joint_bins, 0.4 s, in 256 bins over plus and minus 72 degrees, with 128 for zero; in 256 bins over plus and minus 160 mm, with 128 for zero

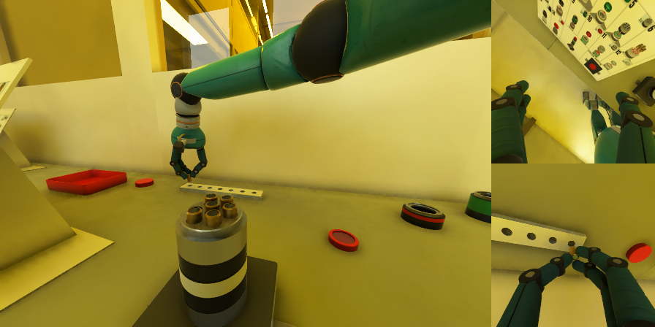R joints 103 28 -79 47 83 -71 -28, 701 -76 54, 31 1 -95, 32 94 12, 1, tips 0 -9 146, 12 12 147, -12 6 146. L joints 115 105 -60 124 -65 100 -41, 362 329 308, 24 0 -97, 0 -100 0, 126, tips 0 75 145, 12 -74 147, -12 -74 147. Torso joints 448. Base. Camera 191 -38 193, 89 -39 -22, -40 -91 0

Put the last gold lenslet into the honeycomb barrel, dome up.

132 153 131 174 136 125 113 0 128 128 128 128 128 128 128 128 128 128 128 128 128 128 128 128 255 128 128 128 128 128 128 128 128 128 128 128 128 128
